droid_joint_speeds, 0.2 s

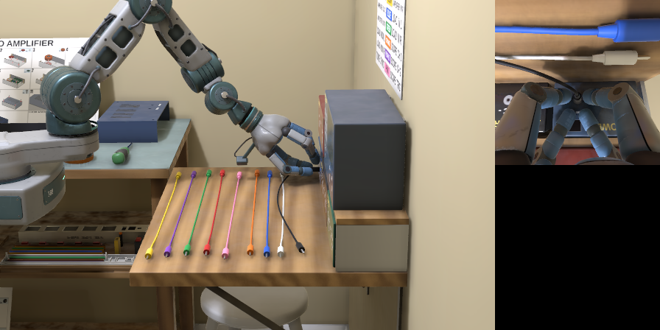R joints -19 -8 36 117 24 -21 -17, 746 183 48, 81 -2 -59, 44 69 58, 22, tips 0 -25 157, 24 0 157, 0 16 154, -17 0 154. Torso joints 552. Base. Camera 670 -1697 604, -4 96 -29, 100 4 -2

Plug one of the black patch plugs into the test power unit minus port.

[-0.04, -0.02, -0.40, 0.35, 0.05, 0.07, 0.05, 0.79, 0.000, 0.013, 0.001, -0.011, 0.000, -0.002, 0.000, 0.020, 0.006, -0.020, 0.000, 0.007, 0.000, 0.000, 0.000, 0.00]
